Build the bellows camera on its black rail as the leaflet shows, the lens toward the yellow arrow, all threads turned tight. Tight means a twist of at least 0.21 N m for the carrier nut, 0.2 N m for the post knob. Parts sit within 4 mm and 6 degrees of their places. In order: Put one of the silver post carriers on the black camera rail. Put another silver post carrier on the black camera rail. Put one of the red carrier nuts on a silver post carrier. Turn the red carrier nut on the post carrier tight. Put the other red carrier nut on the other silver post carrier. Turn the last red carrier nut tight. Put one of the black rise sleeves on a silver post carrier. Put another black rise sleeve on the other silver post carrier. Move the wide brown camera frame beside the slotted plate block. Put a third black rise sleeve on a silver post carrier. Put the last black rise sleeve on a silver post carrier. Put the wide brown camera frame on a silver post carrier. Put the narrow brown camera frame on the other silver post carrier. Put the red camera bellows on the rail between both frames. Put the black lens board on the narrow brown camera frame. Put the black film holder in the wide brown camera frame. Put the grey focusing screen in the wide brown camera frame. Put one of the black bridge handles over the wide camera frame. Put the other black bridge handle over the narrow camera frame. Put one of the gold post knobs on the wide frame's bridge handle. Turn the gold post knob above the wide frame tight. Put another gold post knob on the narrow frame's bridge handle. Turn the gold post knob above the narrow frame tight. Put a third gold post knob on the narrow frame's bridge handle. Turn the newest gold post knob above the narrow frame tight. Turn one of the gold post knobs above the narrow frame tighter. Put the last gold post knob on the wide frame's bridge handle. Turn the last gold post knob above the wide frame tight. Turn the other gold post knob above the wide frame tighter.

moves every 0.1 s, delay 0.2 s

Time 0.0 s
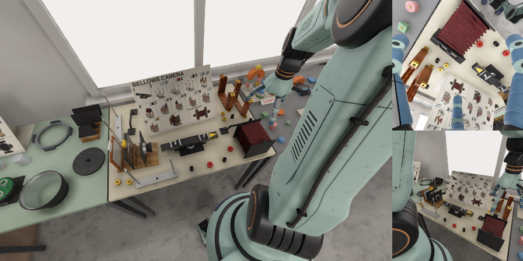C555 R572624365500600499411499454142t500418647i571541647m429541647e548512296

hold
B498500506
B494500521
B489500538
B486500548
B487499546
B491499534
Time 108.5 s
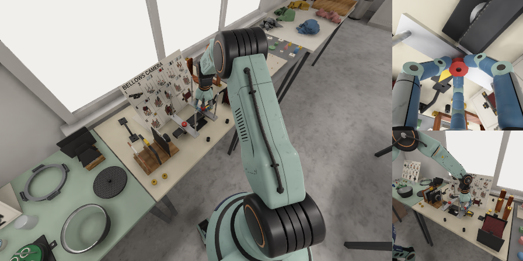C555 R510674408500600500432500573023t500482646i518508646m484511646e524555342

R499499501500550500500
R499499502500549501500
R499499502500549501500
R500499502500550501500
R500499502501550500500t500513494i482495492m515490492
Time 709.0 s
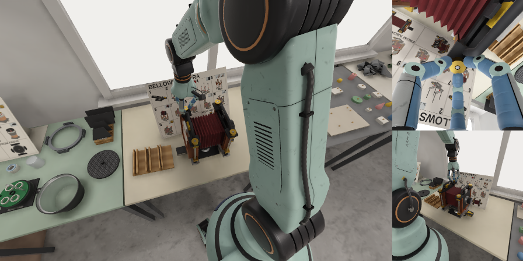C555 R488630369500600500403500475022t500481647i516509647m483511647e522519304

R500500500500550501500m517488490
R500500500500550501500i484491491m516488490
R500499500500547500500
R500499500500530500500
hold
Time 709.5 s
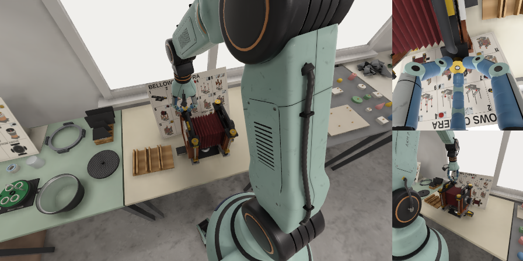C555 R488631369500600500415500553019t500483647i515509646m485510647e522519304

hold
R500499500500500500500
Rm515487490
R500499499500501500500t500511495i488493494m511490493
R500499499500504500500t500504498i496498498m504497498
Rt500499500i501500500m499501500
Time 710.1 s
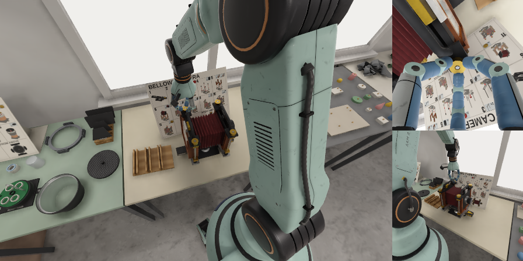C555 R488631369500600500432500574019t500483647i515509646m485510647e522519305

R500500500500483500500t500497500i503501500m498501500
R500500500500460500500t500495500i504502500m496502500
R500500500500450500500
R500500500500448500500m498501500
R500500500500448500500m499499500
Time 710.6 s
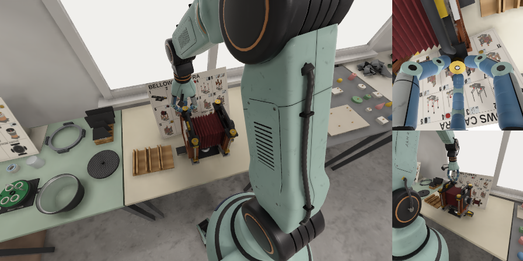C555 R488630369500600500407500536029t500477647i519511647m481513647e522519305

R500500500500451500500
R500500500500470499500
R500500500500489499500
R500500500500498500500
hold
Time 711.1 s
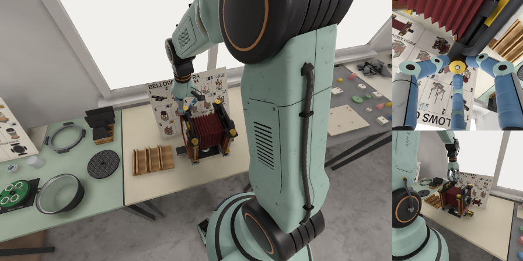C555 R488630369500600499404500471031t500477647i520511647m480512647e521519305

hold
R500500500500497500500t500506500i495497500m505497500
R500500500500495500500
R500500500500498500500t500506500i495497500m505497500
R500500500500506500500t500501499m505497499
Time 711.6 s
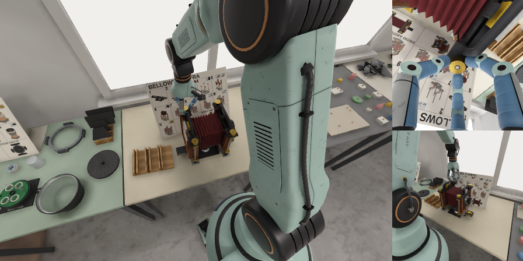C555 R488630369500600499406500467025t500480647i518510647m482511647e522519305

R500500500500524500500t500506497i493496497m507496497
R500500500500541500500t500511495i487493493m512492493
R500500500500549500500t500514494i483492491m515489491
R500500500500550500500t500511495i485495492m512489492
R500500500500550500500t500512494i483494491m514488491
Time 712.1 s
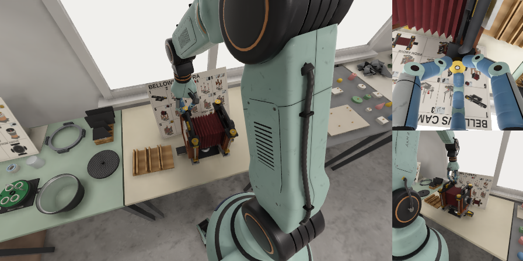C555 R488630369500600500400500509020t500483647i516507647m485511647e522519305

R500499500500547501500t500509496i486497493m510489493
R500499500500530501500
Rt500510496i484497493m510488493
Rt500511495i482497492m511486492
Rt500512495i481496491m513485491
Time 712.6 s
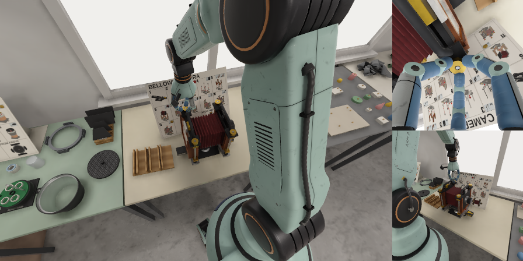C555 R488631369500600500432500573020t500483647i517507647m486512647e522519304

Rt500510495i486495493m511490493
R501500500500498500500t500504498i496497498m503496498
R501500500500495500500t500499500i503498500m499501500
R500500499500495500500t500497500i505499500m497502500
R500500500500496499500t500495500i505500500m496502500
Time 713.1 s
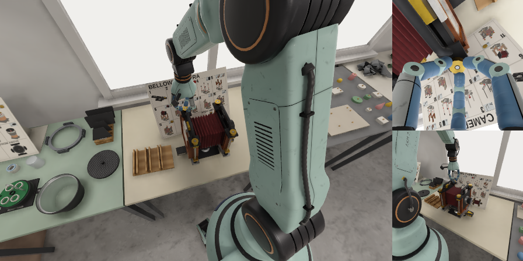C555 R488630369500600500430500572020t500482647i515509647m486512647e522519305

R500500500500496499500
R500500500500495500500t500498500m497500500
R500500500500491500500i500502500m498499500
R500500500500486500500m498498500
R500500500500475500500
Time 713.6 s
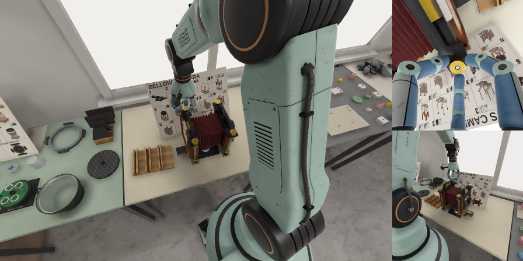C555 R488630369500600500422500563030t500477647i520510647m481513647e522519305

R500500500500465500500
R500500500500462500500
R500500500500461500500
R500500500500460500500
R500500500501463500500
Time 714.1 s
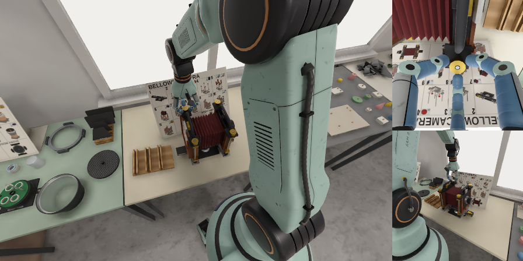C555 R488630369500600500401500513030t500477647i520511647m480512647e522519305

R500500500501477500500
hold
R500500500500499500500
hold
hold
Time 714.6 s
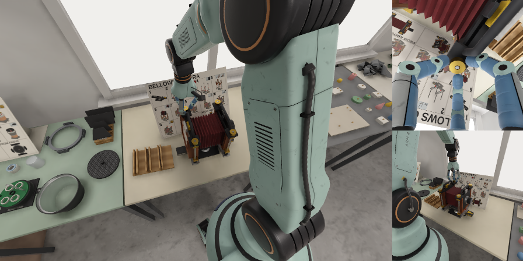C555 R488630369500600500405500470030t500477647i520511647m480512647e522519304

Rt500506500i495498500m505497500
hold
Rt500506500i495498500m505497500
Rt500500499i495497500m501499500
Rt500511495i488493494m513492493
Rt500521489i476486484m525485483
R500500500500501500500t500522488i475486481m527484481
R500499500500507500500t500520489i477487484m525486483
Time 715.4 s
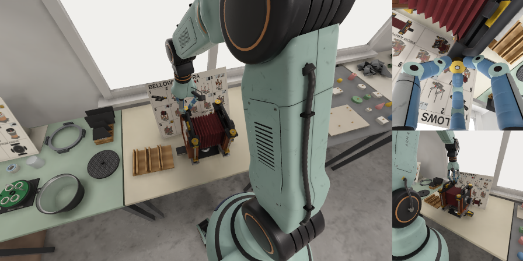C555 R488630369500600500404500470021t500481647i515509647m484509647e522519304

R499499500500513500500m525485483
R499499500500515500500t500520489i476488484m525484482
R500500500500515500500i475489483m525483482
R500501500500516500500t500522488i473491483m526481480
R501503500499516500500i473489482m525483481
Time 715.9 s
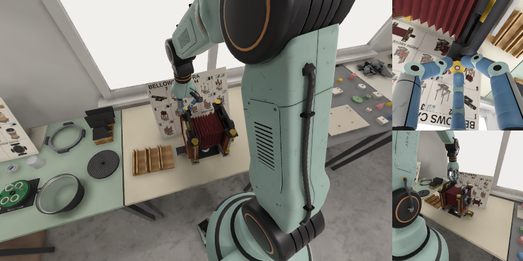C555 R488630369500600500401500489011t500488644i514504645m488509645e522518304

R501503500499516500500t500518489i472489481m525482480
R500503500500516500500t500519488i471489479m526481479
R500503499500512500500i470489478m526481478
R501503499500508500500t500520487i469488477m527480477
R500504499499506500500
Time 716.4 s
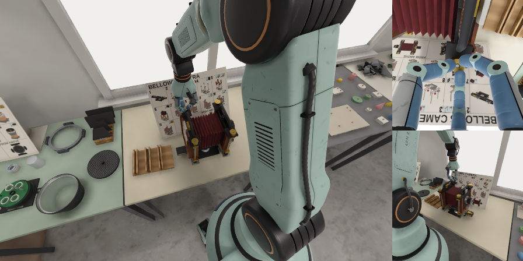C555 R488630369500600500401500515012t500488644i515502645m490510645e522518304

R500504499499506500500
R500504499500506500500
R500504499500506500500
R500504498500506500500
R500504498499506500500
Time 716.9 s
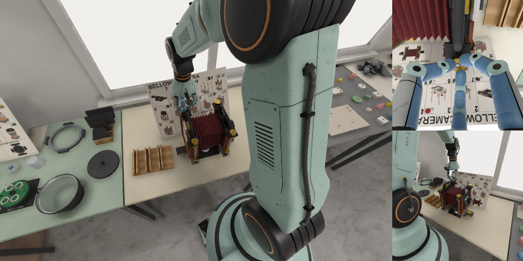C555 R488630370500600500404500526013t500488644i517502645m491511645e522518304

R499500500500498500500
hold
hold
hold
hold
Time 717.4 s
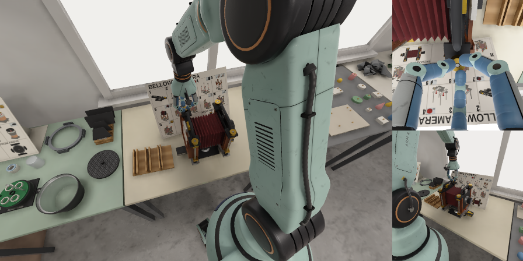C555 R488629370500600500404500528013t500488644i516502645m491511645e522518304

R500502500500508500500
R499503499499514500500
R499503498499516500500
R499503498500516500500
R499503498500513500500
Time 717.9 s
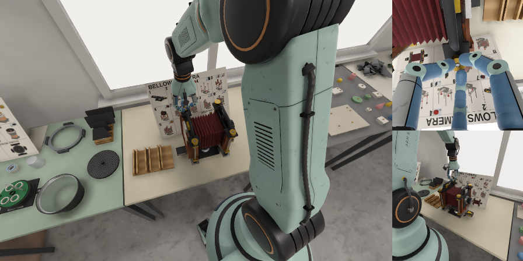C555 R488630370500600500409500542013t500488644i517501645m493512645e521519304

R499500499500499500500
R499500499
hold
hold
hold
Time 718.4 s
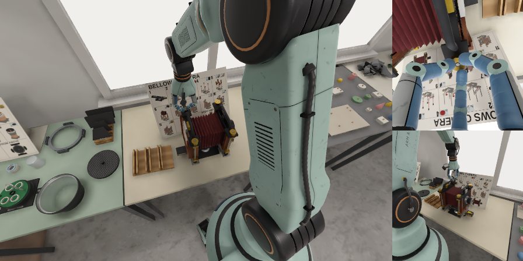C555 R488629370500600500411500546014t500487644i518500645m493512645e522519304

R499502498500507500500
R498503497499514500500
R498503497499517501500
R498503497499516501500
R499500499500494499500
R498500499
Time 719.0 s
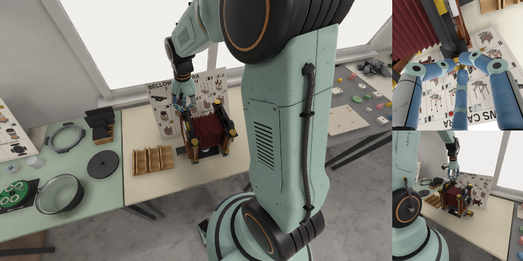C555 R488630370500600500420500560014t500487644i519500645m495513644e521519304

hold
hold
hold
R499502498500498501500t500520488i469490479m522481480
R498503497500495502500t500510495i479496489m511487490
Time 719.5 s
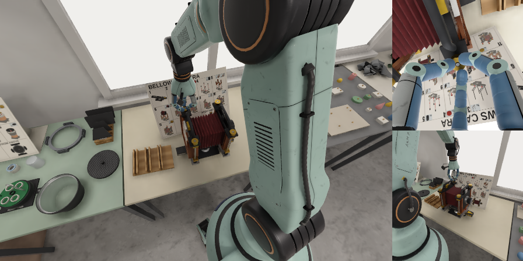C555 R488629370501600500417501555014t500487644i518500645m494512645e521519304

R498503498499495501500t500496500i495504498m495496499
R498504498499496500500t500490502i504509501m488500501
R499503498499496500500t500489503i505510502m488502502
R500503499500496500500t500488504i506510503m490502502
R501503500500492500500t500491503i502504501m496501501
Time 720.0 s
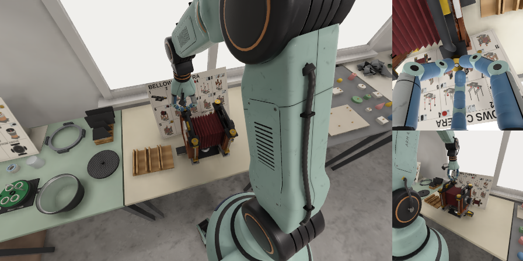C555 R487630370500600500413500549015t500485643i515504644m488510644e522519304

R501500500500486500500t500499500
R500500500500474500500t500502499
R500500500500462500500t500503499
R500500500500457500500t500502500
R500500500501459500500
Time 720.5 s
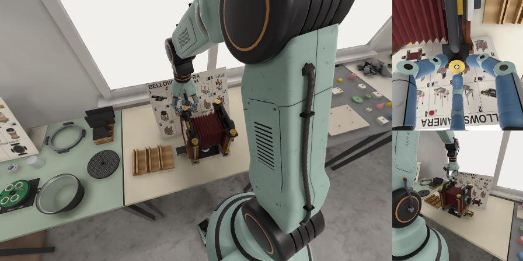C555 R488630369500600500403500525032t500475647i520512647m480512646e522519304

R500500500501475500500
R500500500500492500500
R500500500
hold
Rt500505500i496497500m504498500
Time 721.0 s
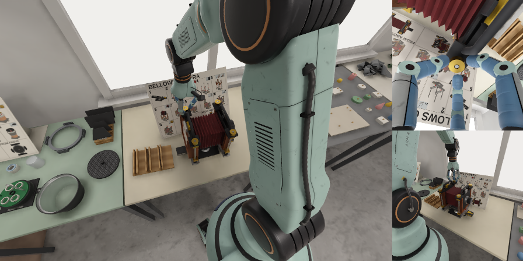C555 R487630369499600500404499471031t500477647i520512647m480512646e522519304

hold
Rt500505500i496497500m504498500
Rt500500499i495497500m504497500
Rt500499499m504497500
Rt500507497i494497497m506496497
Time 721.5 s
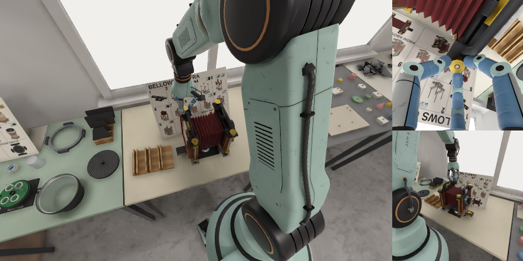C555 R488630369499600500404499471023t500480647i516509647m484510647e522519304

Rt500519492i482490488m518490489
Rt500527486i471484478m528484479
R500500500500501500500t500528484i469482475m530482476
R500503500500506500500t500521488i473484479m526484480
R500503500499512500500t500521487i473483478m526483478
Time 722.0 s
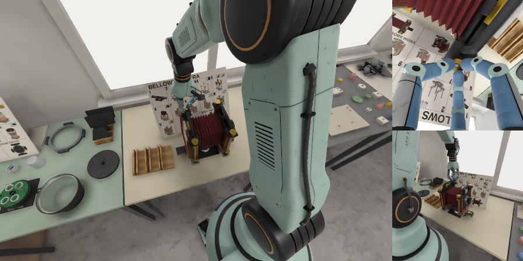C555 R487630369499600500404499471011t500487644i511508645m489508644e522518304

R500503499499516500500m526483478
R500503499500516500500
R500503499500512500500
R500504499499508500500
R500504499499507500500
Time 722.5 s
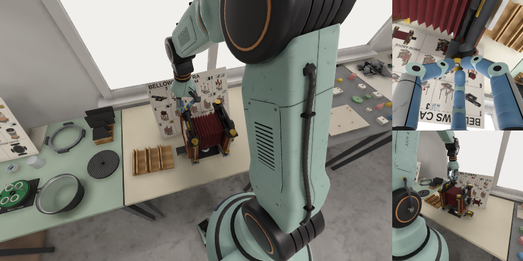C555 R487629370500600500400500494012t500487644i513506645m491510645e522518304

R500504499500507500500
R500504499500506500500
R500504499500506500500
R500504499500506501500
R500504499500506501500
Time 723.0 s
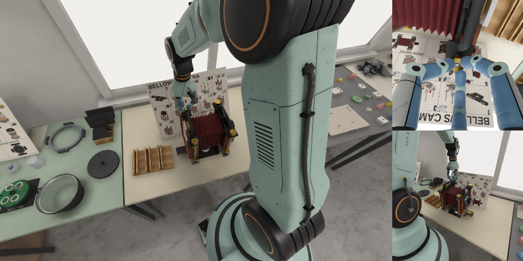C555 R487629370500600500400500504012t500487644i514505645m491511644e522519304

R500504499500506500500
R499504499500506500500
R499504499499506500500
R500504499499507500500
R500504499500511500500
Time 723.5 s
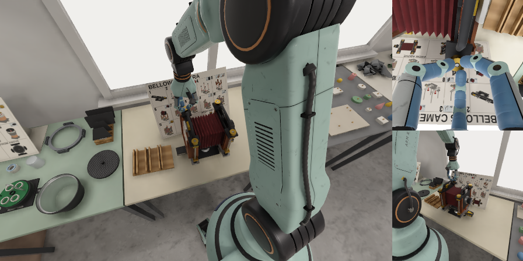C555 R487629370500600500401500514012t500487644i515504645m492511644e522518304

R500504499500514501500
R499504499500512501500
R499504499500508500500
R499504499500506500500
R499504499500506500500
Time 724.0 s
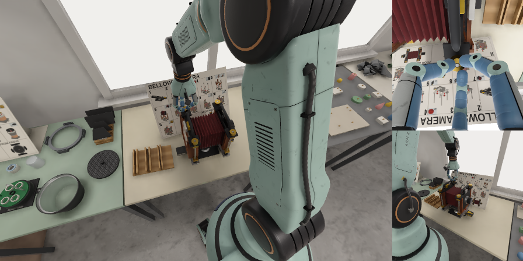C555 R487629370500600500405500532013t500488644i515503645m493513644e522518304

R500504499500506500500
R499504499499506501500
R499504499499510501500
R499504499500514500500
R499504499500512500500
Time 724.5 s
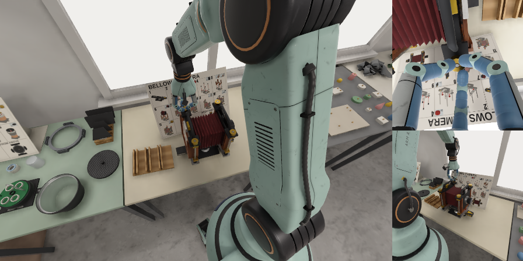C555 R487629369500600500409500542013t500488644i516502645m494514644e522519304

R499504499500509501500
R499504499500507501500
R499504499500506500500
R499504500500506500500
R499503500500507501500
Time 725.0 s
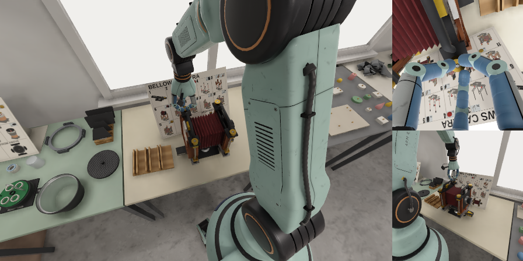C555 R488629369500600500418500557014t500488644i516501645m495515644e522518304

R499503500500510501500
R499503500500514500500
R498503500500516500500
R499503500500516501500
R499503500500510501500
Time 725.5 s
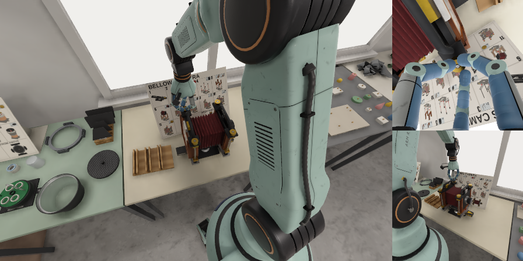C555 R488630369500600500429500571014t500488643i515499644m497516643e522519304

hold
R499503501
hold
R500500500500500500500
hold
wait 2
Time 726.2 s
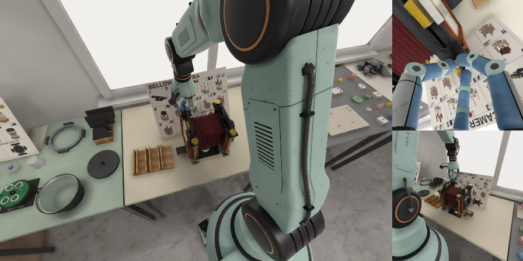C555 R488630369500600499438501578013t500489643i515498644m498517643e522519304

R499502501501497501500i470491478m519476480
R499503501501495501500t500515491i475494483m515478484
R499503501501495500500t500502498i489501494m502486495
R499503501500495500500t500491503i503509501m488494502
R500503501500495500500t500489504i507512503m484497504
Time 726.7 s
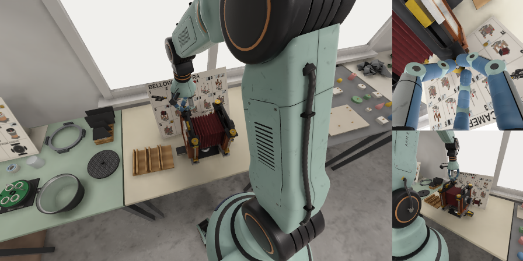C555 R487630369500600500435500576013t500488643i515498644m497517643e522518305

R501503500500495500500t500488504i509513504m483499504
R501503500500492500500t500488504i505507502m489499502
R501502500500486500500i501503501m496499501
R500500500500474500500t500501500i499500500m500499500
R500500500500463500500m502500500
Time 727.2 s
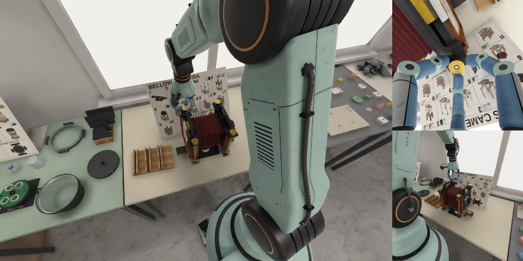C555 R487630369500600500427500569033t500475647i521512647m479512647e521519304

R500500500500458500500
R500500500501457500500
R500500500501457500500t500501500
R500500499500460500500
R500500500500475500500
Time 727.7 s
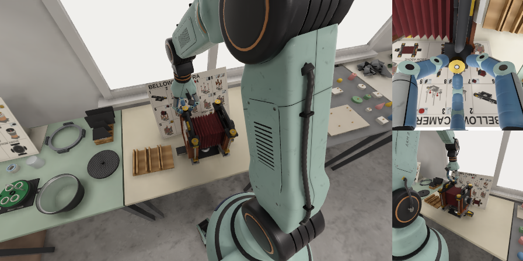C555 R488630369499600500400499509031t500476647i520512647m480512647e522519304

hold
hold
R500500500500500500500
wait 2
Rt500506500i495497500m505497500
hold
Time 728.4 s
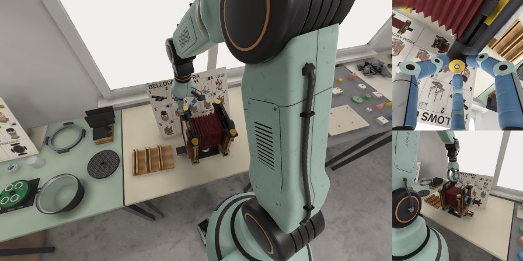C555 R488630369499600500404499471031t500477647i520512647m480512647e522519304

Rt500506500i495497500m505497500
Rt500501499i495497499m505497499
Rt500507496i493496496m508495496
Rt500518491i480489488m520488487
Rt500527485i470483478m530482477
Rt500529483i469482475m532481474
R500501499500501500500m529481476
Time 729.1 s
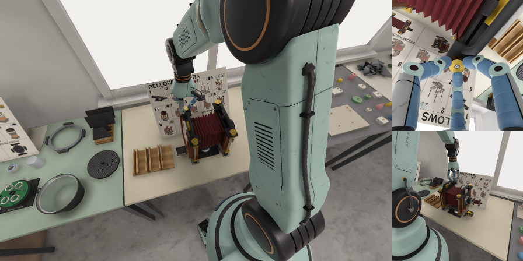C555 R488630369499600500404499471019t500482647i514509646m486509646e522519304

R500503499500507499500t500522486i473482477
R500503499499513500500i472482477m527482477
R501503499499515500500
R501504499499516500500
R500504499500513500500
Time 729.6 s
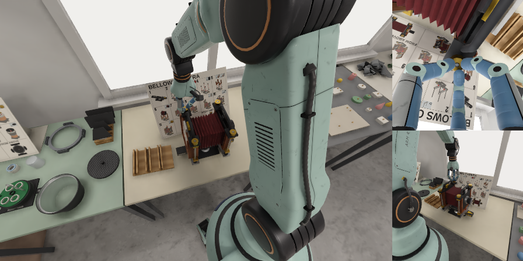C555 R487630369499600500402499480011t500487645i513507645m491508644e522518304

R500504499500508500500
R500504498500506500500
R500504499499506500500
R500504499499507500500
R500504499500507500500
